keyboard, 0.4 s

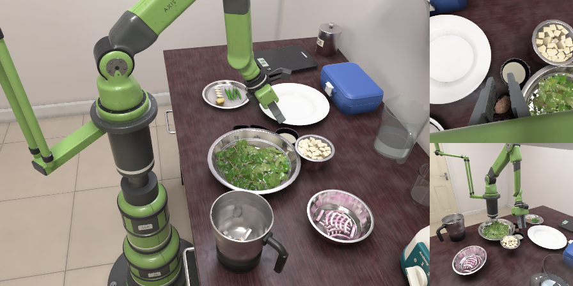R 195 708 865, 54 84 -7, 18 -19 -97, 24. Camera 771, 0 68 73, 100 0 0

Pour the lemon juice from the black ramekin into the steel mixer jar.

> d12 f37 s3
